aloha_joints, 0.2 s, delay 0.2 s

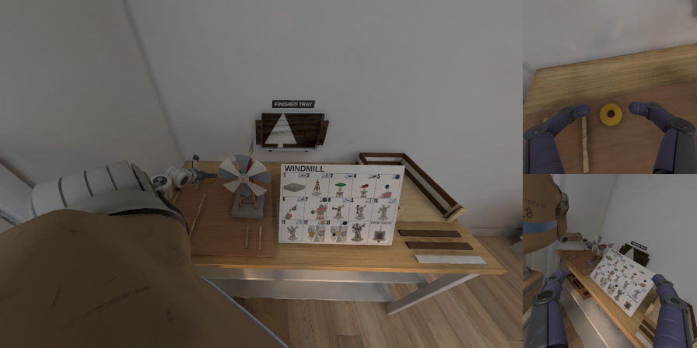R joints 41 56 -13 85 -83 52 105, 382 -259 367, 5 100 -7, 95 -3 30, 126, tips 0 -74 146, 0 74 147. L joints -4 23 64 80 -40 -36 111, 314 736 60, 64 47 -61, 59 -81 0, 51, tips 0 34 132, 0 -34 133. Torso joints 515. Base. Head 48 41. Camera 75 63 632, 50 56 -66, 74 -67 0
[-0.071, 0.396, 1.111, 1.392, -0.703, -0.631, 1.929, 0.40, 0.000, 0.034, 0.132, 0.000, -0.034, 0.133, 0.718, 0.984, -0.227, 1.491, -1.457, 0.912, 1.832, 1.00, 0.000, -0.074, 0.146, 0.000, 0.074, 0.147, 0.515, 0.000, 0.000, 0.000, 0.837, 0.715]

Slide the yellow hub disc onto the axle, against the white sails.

[-0.056, 0.400, 1.080, 1.308, -0.642, -0.577, 1.868, 0.40, 0.000, 0.033, 0.132, 0.000, -0.034, 0.133, 0.718, 0.984, -0.230, 1.489, -1.457, 0.913, 1.828, 1.00, 0.000, -0.074, 0.146, 0.000, 0.074, 0.147, 0.515, 0.000, 0.000, 0.000, 0.836, 0.715]
